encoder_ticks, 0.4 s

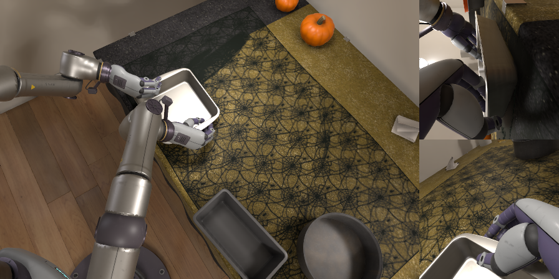R joints -32 86 30 107 -69 -16, 715 74 38, 75 15 -65, 6 -99 -15, 8, tips 17 37 137, 24 67 138, 5 56 135, -12 59 134. L joints 26 58 79 -106 -52 -21, 714 298 42, 81 -19 -56, 13 98 -14, 16, tips 17 -34 136, 24 -66 138, 5 -66 137, -13 -59 134. Camera 398 -170 861, 32 22 -92, 64 -77 4
1689,3032,2393,3269,1264,1864,8,17,37,137,24,67,138,5,56,135,-12,59,134,2346,2707,2946,839,1452,1807,16,17,-34,136,24,-66,138,5,-66,137,-13,-59,134

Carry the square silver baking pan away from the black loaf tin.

1690,3033,2391,3268,1264,1862,38,16,20,136,25,84,138,5,74,137,-14,77,134,2346,2705,2948,840,1455,1806,46,16,-20,137,25,-84,138,5,-82,138,-15,-83,134
